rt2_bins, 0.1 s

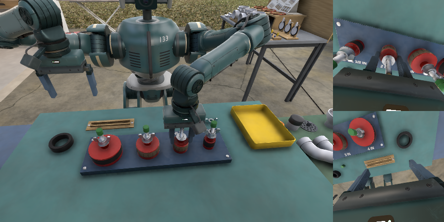R 389 -235 186, 0 0 -100, -1 -100 0, 110. L 498 81 65, 0 0 -100, -1 -100 0, 47. Base. Camera 837 -4 473, -76 8 -65, 10 99 1

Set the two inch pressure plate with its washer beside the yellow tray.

0 128 128 128 128 128 128 0 128 128 139 128 128 128 170 128 128 128
